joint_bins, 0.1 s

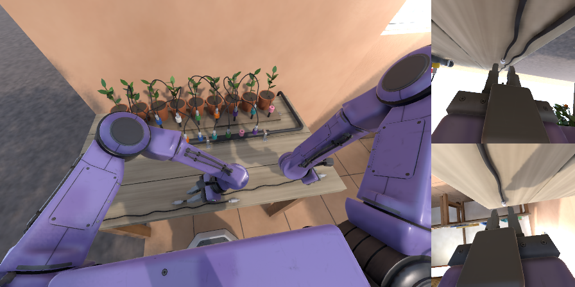R joints 130 26 -4 131 -91 -76 19, 323 -464 50, 1 -76 -64, 100 2 -1, 22. L joints 100 -15 52 95 -28 -121 53, 310 55 48, -2 77 -64, -100 -3 0, 22. Torso joints 772. Base. Camera 122 -11 657, 57 -9 -82, -15 -99 0

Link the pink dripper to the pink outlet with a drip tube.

126 131 124 124 122 131 126 60 125 135 127 134 122 128 130 60 129 128 128 128
